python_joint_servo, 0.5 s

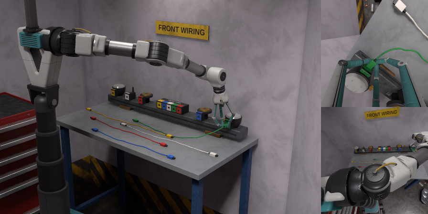R joints 81 68 -110 58 100 -51 -102, 541 -751 98, 22 -8 -97, 1 100 -8, 12, tips 0 -18 198, 10 5 196, -1 8 195. Torso joints 527. Base. Camera -1343 -1518 885, 81 50 -32, 52 -85 0
arm.servo_j([1.414, 1.195, -1.920, 1.006, 1.751, -0.891, -1.776])
arm.gripper.move(0.012)
arm.move_thumb(0.000, -0.018, 0.198)
arm.move_index(0.010, 0.005, 0.196)
arm.move_middle(-0.001, 0.008, 0.195)
torso.move(0.527)
base.move(0.000, 0.000, 0.000)

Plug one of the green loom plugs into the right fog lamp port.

arm.servo_j([1.408, 1.239, -1.908, 1.061, 1.736, -0.864, -1.780])
arm.move_thumb(0.000, -0.019, 0.198)
arm.move_index(0.011, 0.005, 0.196)
arm.move_middle(-0.002, 0.008, 0.196)
base.move(0.000, 0.000, 0.002)
